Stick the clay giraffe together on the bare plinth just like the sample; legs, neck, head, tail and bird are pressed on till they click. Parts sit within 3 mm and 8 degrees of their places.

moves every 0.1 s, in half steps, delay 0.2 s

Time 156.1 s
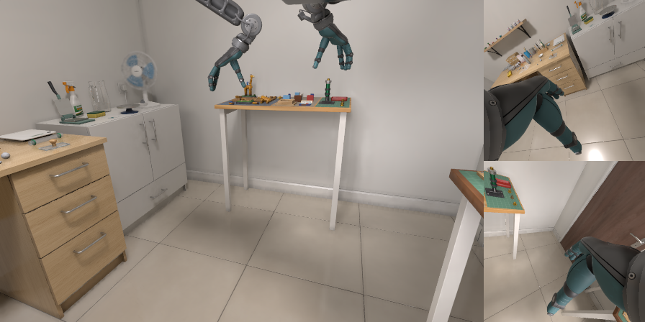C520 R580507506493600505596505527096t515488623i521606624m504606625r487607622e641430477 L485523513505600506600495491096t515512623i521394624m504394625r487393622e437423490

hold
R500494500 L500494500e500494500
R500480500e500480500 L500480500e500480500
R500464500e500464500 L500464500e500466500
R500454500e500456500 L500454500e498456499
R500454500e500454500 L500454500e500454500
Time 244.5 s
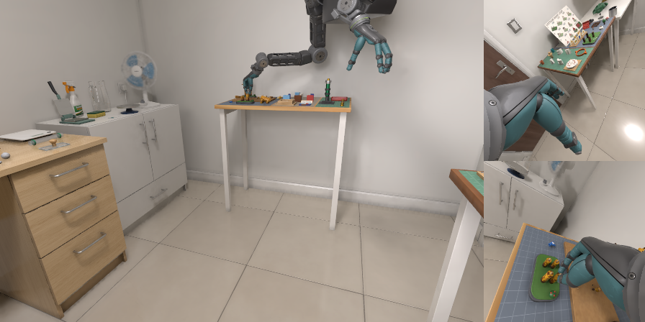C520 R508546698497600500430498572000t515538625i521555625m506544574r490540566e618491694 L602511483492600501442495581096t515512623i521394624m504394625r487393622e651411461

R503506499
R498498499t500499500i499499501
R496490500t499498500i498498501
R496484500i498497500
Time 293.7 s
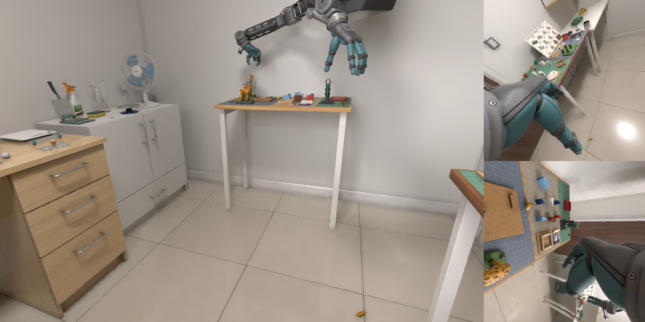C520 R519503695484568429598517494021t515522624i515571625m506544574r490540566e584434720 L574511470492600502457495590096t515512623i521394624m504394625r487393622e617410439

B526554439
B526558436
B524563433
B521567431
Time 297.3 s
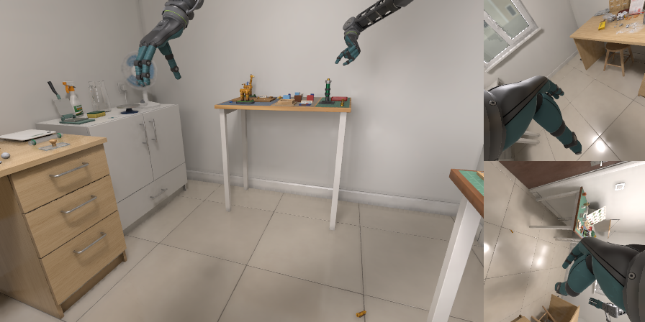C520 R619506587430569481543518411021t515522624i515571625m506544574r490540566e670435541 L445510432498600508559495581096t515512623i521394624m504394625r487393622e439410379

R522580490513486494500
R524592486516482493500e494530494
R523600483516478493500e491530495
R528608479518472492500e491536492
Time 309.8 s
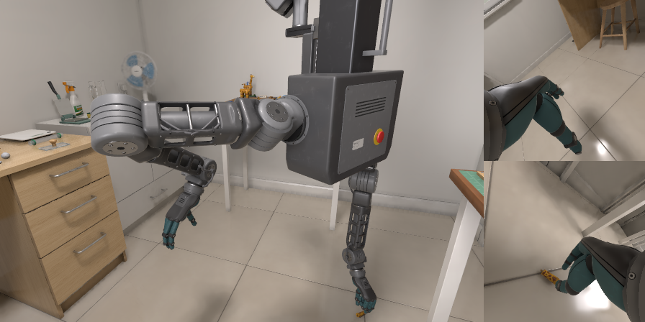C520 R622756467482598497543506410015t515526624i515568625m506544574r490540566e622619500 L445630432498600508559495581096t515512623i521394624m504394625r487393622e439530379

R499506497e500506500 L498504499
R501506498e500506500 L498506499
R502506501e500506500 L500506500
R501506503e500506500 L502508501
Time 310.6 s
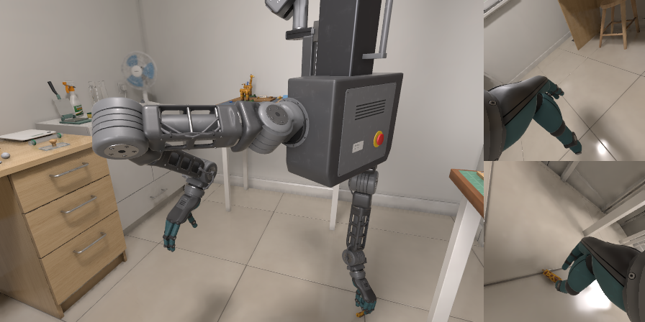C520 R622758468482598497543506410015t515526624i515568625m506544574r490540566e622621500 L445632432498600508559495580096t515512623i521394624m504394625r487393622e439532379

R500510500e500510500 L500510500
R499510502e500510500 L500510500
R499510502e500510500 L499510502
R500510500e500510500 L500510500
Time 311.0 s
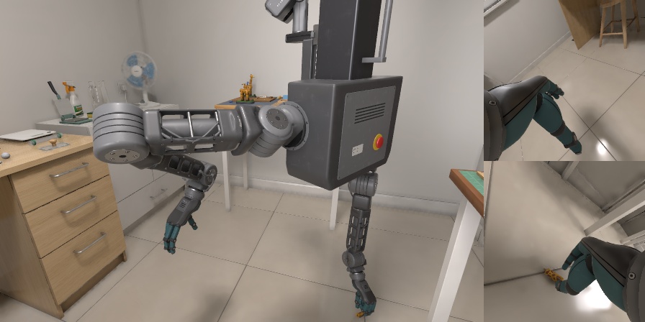C520 R622761467482598497543506410015t515526624i515568625m506544574r490540566e622623500 L445634432498600508559495581096t515512623i521394624m504394625r487393622e439534379

R501508498e500510500 L500510500
R501508498e500508500 L500508500
R500508500e500508500 L500508500
R499508502e500508500 L500508500
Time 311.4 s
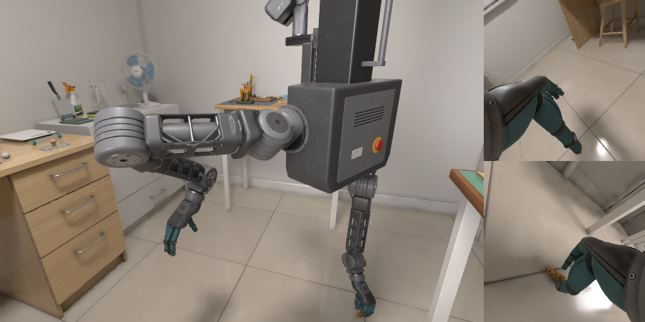C520 R622763467482598497543505410015t515526624i515568625m506544574r490540566e622625500 L445636432498600508559495581096t515512623i521394624m504394625r487393622e439536379

R499506502e500506500 L500506500
R500506500e500506500 L500504500
Re500504500 L500504500
R500502500 L500504500
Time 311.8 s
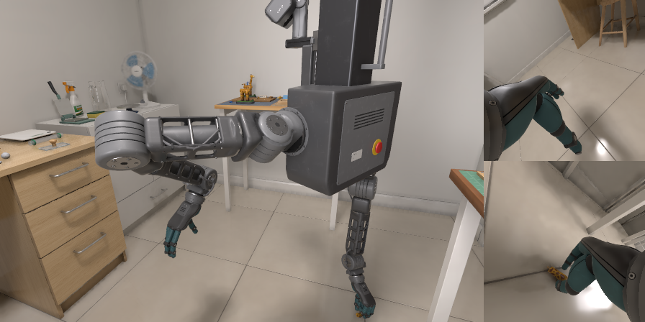C520 R622764467482598497543506410015t515526624i515568625m506544574r490540566e622627500 L445638432498600508559495581096t515512623i521394624m504394625r487393622e439538379

R500502500
R500502500
hold
hold
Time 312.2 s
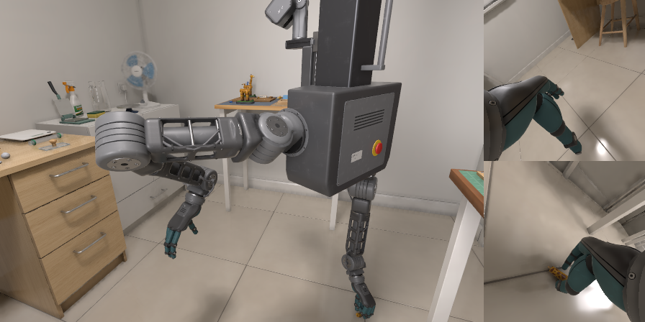C520 R622765468482598497543506410015t515526624i515568625m506544574r490540566e621627500 L445639432498600508559495580096t515512623i521394624m504394625r487393622e439538379

hold
hold
R500502500
hold
R501504498
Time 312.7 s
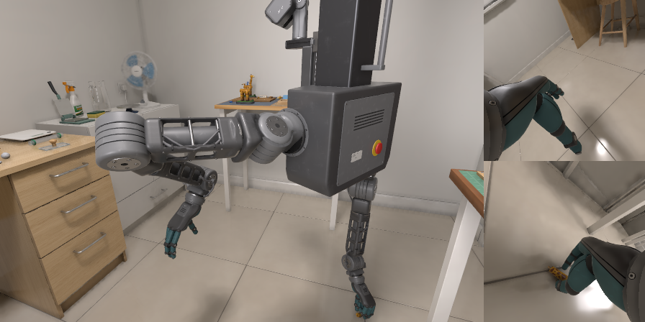C520 R622765467482598497543506410015t515526624i515568625m506544574r490540566e621627499 L445639432498600508559495581096t515512623i521394624m504394625r487393622e439538379

R501504498
R500504500e494504490
R499500502e501500503
hold
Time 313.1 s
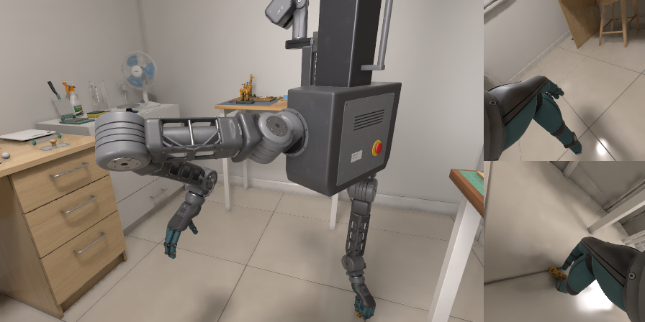C520 R622766467482598497543505410015t515526624i515567625m506544574r490540566e620628497 L445639432498600508559495581096t515512623i521394624m504394625r487393622e439538379

hold
Ri500501500
hold
hold
R500500500i499501501
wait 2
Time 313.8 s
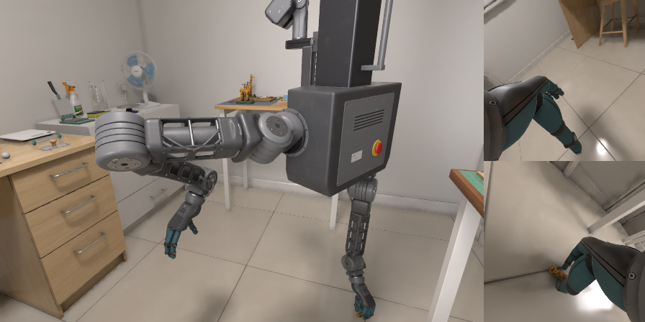C520 R622765467482598497543505410015t515526624i515568625m506544574r490540566e620628498 L445639432498600508559495581096t515512623i521394624m504394625r487393622e439538379

hold
hold
Rt500505500i501494500
Ri501493500
R500502500i501492499
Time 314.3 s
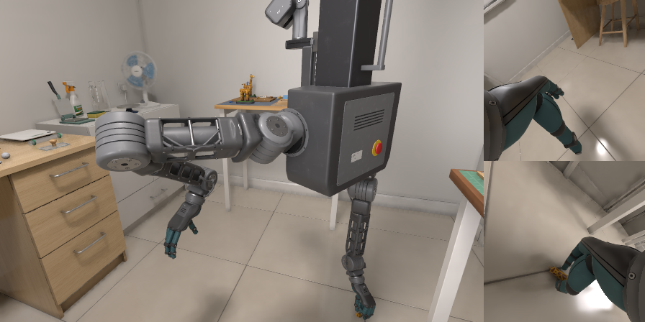C520 R622765468482598497543505410015t515526624i515567626m506544574r490540566e621628498 L445639432498600508559495581096t515512623i521394624m504394625r487393622e439538379

Rt500504500i501491499
Rt500504500i501492499
Rt500504500i501493500
R496502507t500501500i501496499
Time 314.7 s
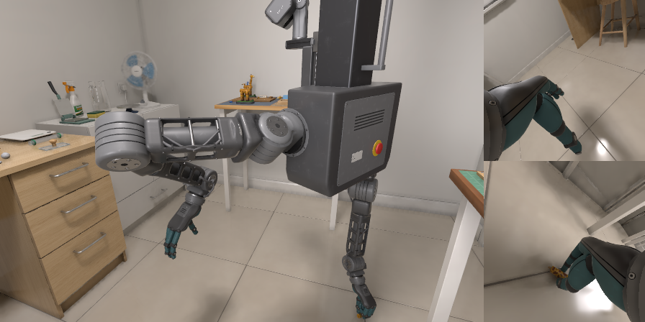C520 R623765467482598497543505410006t515531624i516561626m506544574r490540566e620628497 L445639432498600508559495581096t515512623i521394624m504394625r487393622e439538379

Rt500504498i501492497m500500499r500500499
Rt501507498i502490496m500500497r500500497
Rt501508498
Ri501492498m500500497r500500497
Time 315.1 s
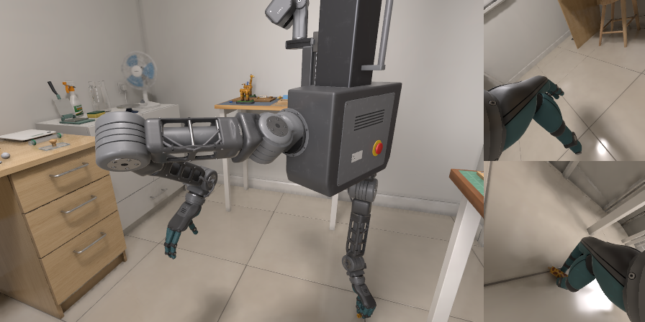C520 R623765467482598497543505410004t515532624i516558626m506544573r490540565e620628497 L445639432498600508559495581096t515512623i521394624m504394625r487393622e439538379

Rm500500497r500500497
Rm500500497
Rm500500497r500500497
hold
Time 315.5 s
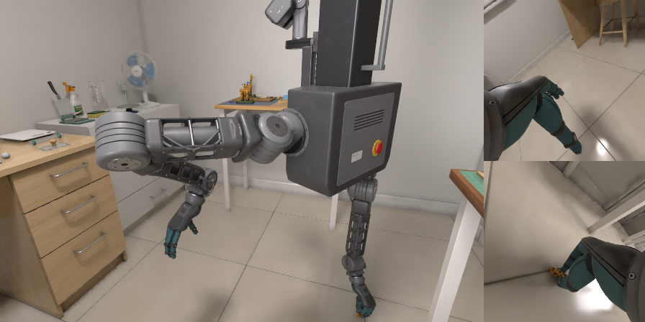C520 R622765467482598497543505410004t515532624i516558626m506544569r490540561e620628497 L445639432498600508559495581096t515512623i521394624m504394625r487393622e439538379

Rm500500497r500501498
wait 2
R498496503m500501499r500501499
R496488502
R498480503t501506498i501494498
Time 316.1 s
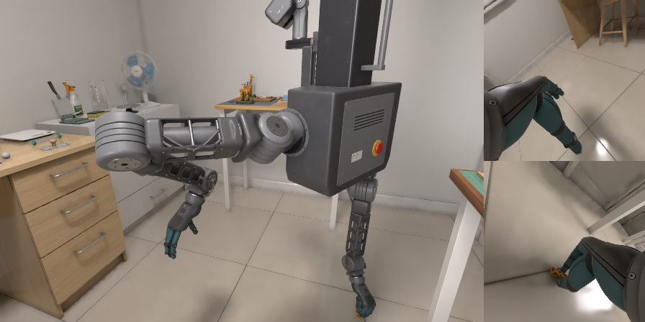C520 R622765467482598497543505410004t515532624i516558626m506544565r490541558e620628497 L445639432498600508559495581096t515512623i521394624m504394625r487393622e439538379

R501476503t501505499i501495499m500499501r500500501
R502474501t501506499m500499502r500500502
R499476497
R499484497m500500502
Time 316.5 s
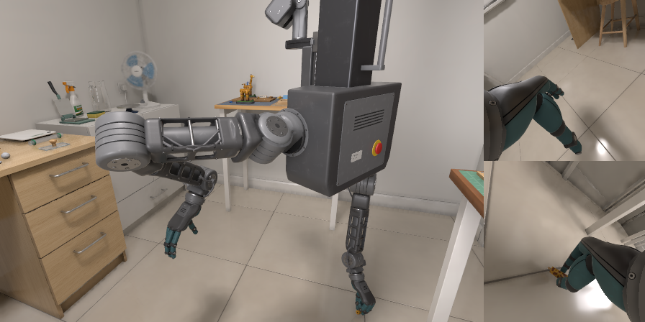C520 R622761468482598498543506410005t515532624i516558626m507544566r490542558e624626507 L445639432498600508559495581096t515512623i521394624m504394625r487393622e439538379

hold
hold
hold
hold
hold
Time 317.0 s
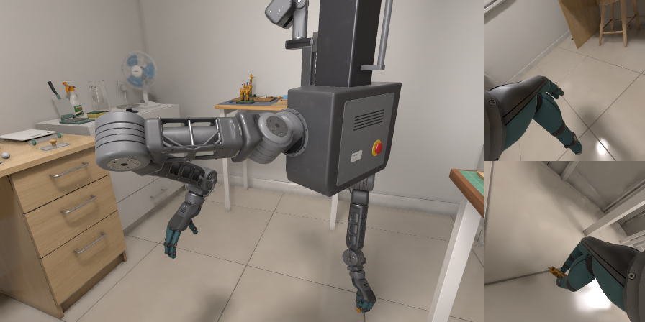C520 R622758467482598497543505410004t516532625i516559626m507544568r490542559e625624512 L445639432498600508559495581096t515512623i521394624m504394625r487393622e439538379

hold
R500498500
R500494500 L500496500
R500490500e501488498 L500490500e500488500
R501484503e501482494 L500482500e499480502
R500476500e500474496 L500476500e499472502
R500470500e500470500 L500470500e499470502
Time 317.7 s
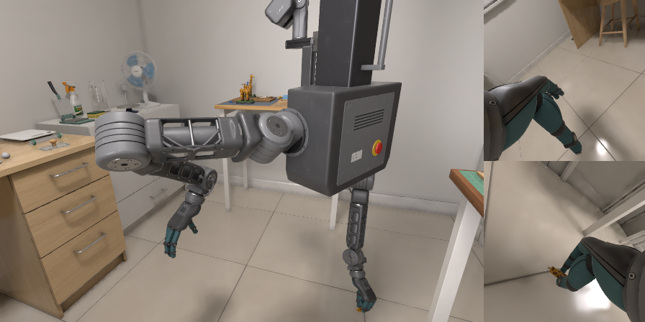C520 R622757467482598497543505410004t516532625i516559626m507544568r490542559e626623513 L445638432498600508559495581096t515512623i521394624m504394625r487393622e439538379

R500464500e500464500 L500464500e500464500
R500458500e501460503 L500458500e501460498
R500452500e501456510 L500454500e502460492
R499450502e501454514 L500450500e503462490
